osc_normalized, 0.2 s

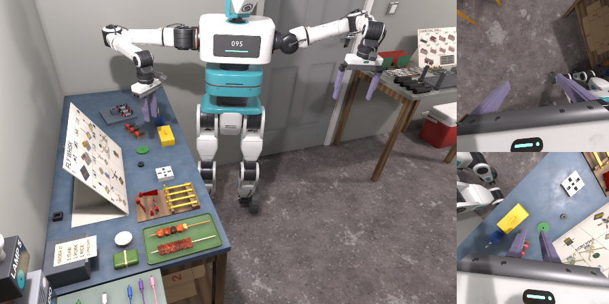R 301 -371 169, 0 0 -100, 86 -51 0, 36. L 352 471 324, 0 0 -100, 0 -100 0, 128. Base. Camera 1470 -84 871, -80 4 -60, 2 100 5

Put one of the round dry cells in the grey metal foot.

[-0.003, 0.001, 0.000, 0.000, 0.000, 0.000, 0.43, 0.000, 0.000, 0.000, 0.000, 0.000, 0.000, -1.00, 0.190, -0.005, -0.069]
